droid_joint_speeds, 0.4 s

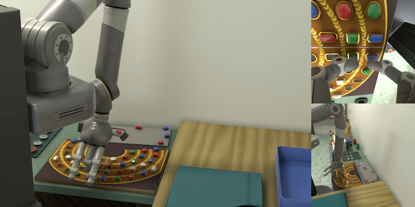R joints -19 60 6 130 -60 -1 -133, 304 153 40, -19 3 -98, -79 -60 13, 15, tips 0 -20 158, 30 122 159, 0 18 160, -30 122 159. Torso joints 898. Base. Camera -590 -1088 892, 64 67 -37, 73 -68 2

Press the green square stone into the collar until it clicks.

[-0.12, 0.16, -0.12, -0.11, 0.05, -0.14, 0.05, 0.90, 0.000, 0.000, 0.000, 0.000, 0.000, 0.000, 0.000, 0.000, 0.000, 0.000, 0.000, 0.000, -0.001, 0.000, 0.000, 0.000]
